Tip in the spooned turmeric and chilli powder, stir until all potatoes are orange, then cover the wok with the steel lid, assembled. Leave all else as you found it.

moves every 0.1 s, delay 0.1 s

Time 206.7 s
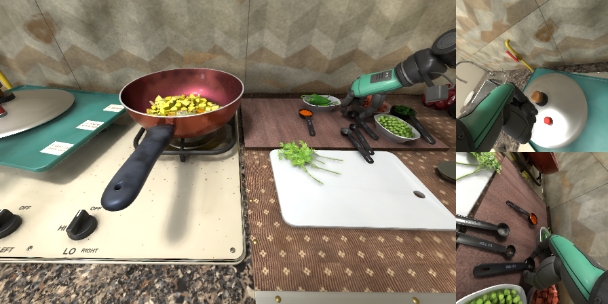C541 R593569374516594530411501545015t515526624i515568625m507545565r490542558l478541553e608527269 L370526349501600498571498429000t521456581i518452624m506456574r490460566l478462560e389527264 E500524

hold
hold
hold
hold
hold
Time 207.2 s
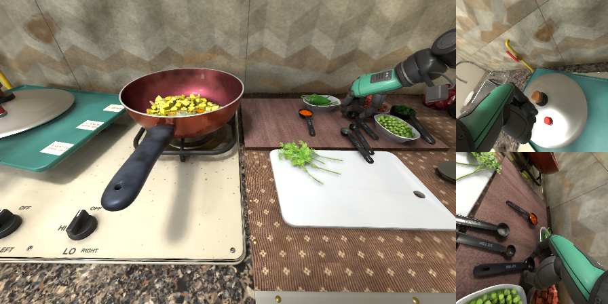C541 R593569374516594530411501545015t515526624i515568625m507545565r490542558l478541553e608527269 L370526349501600498571498429000t521456581i518452624m506456574r490460566l478462560e389527264 E500524

hold
hold
hold
hold
hold
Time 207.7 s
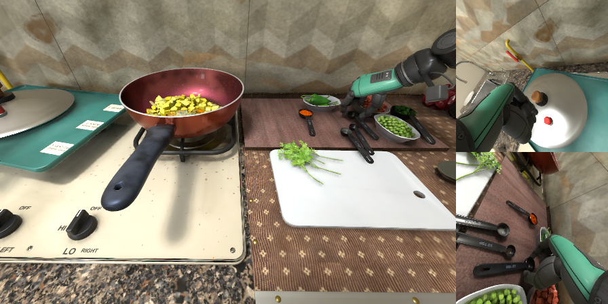C541 R593569374516594530411501545015t515526624i515568625m507545565r490542558l478541553e608527269 L370526349501600498571498429000t521456581i518452624m506456574r490460566l478462560e389527264 E500524

Rt499506499i501493499
R500500500t500503500i501497500
Rt500499500i500501500
hold
R500500499t501499500i500502500
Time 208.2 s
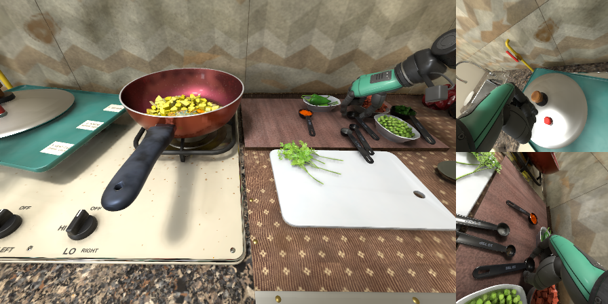C541 R593569374516594530411501545016t515525624i515569626m507545565r490542558l478541553e608527269 L370526349501600498571498429000t521456581i518452624m506456574r490460566l478462560e389527264 E500524

Rt500498500i500502500
Rt500496500i500504500
Rt500495500i500504500m500499504r500500502l500500502
Rm500500506r500500504
Rm499500506l501497503
